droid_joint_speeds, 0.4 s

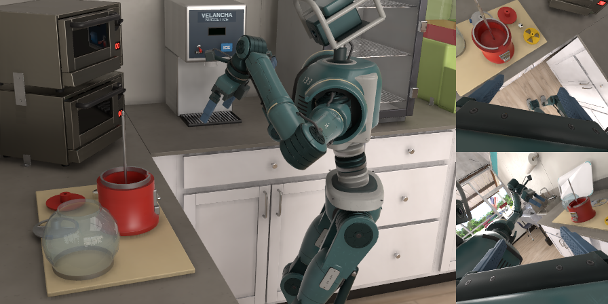R joints 28 25 13 137 -65 84 7, 289 -113 1254, 0 100 -7, 93 -2 -36, 110. L joints 83 77 -39 128 -75 96 33, 363 274 1229, 44 -26 -86, -38 -92 9, 110. Torso joints 449. Base. Camera 164 1801 1672, 10 -93 -34, -99 -12 2

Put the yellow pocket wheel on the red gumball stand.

[-0.01, 0.01, 0.00, 0.00, 0.00, 0.00, -0.01, 0.00, 0.31, -0.32, -0.62, -0.04, -0.36, 0.10, 0.36, 0.00, 0.001, 0.000, 0.000, 0.000]
